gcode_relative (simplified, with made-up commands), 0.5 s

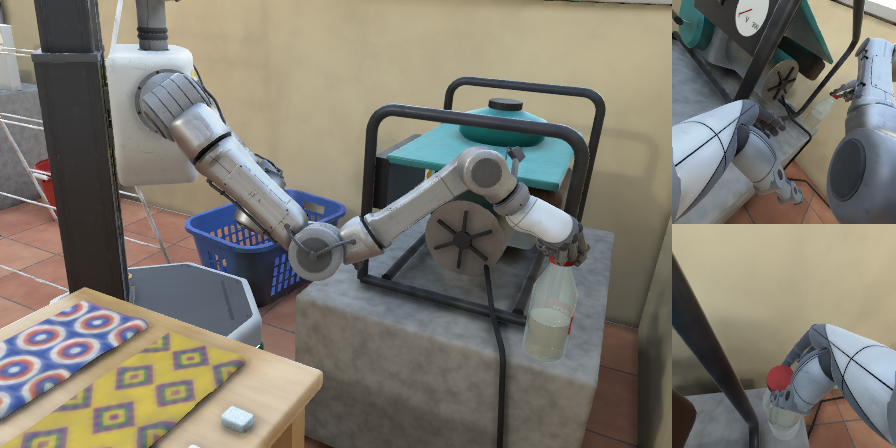R 726 -611 214, 54 23 -81, 40 -92 0, 23, tips 14 22 134, 16 75 135, 7 49 67, -11 47 60. L 386 -347 110, 20 -91 -37, -98 -21 0, 93, tips 10 3 134, 25 -106 136, 6 -106 135, -11 -106 131. Camera 33 -1352 631, 30 88 -38, 95 -31 4

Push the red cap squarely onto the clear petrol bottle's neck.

T1 G91 G1 X-1.2 Y0.3 Z7.4 A-0.5 B0.0 C-15.0 S8.7
T2 G91 G1 X0.2 Y0.1 Z-0.3 A0.0 B0.0 C0.0 S92.8
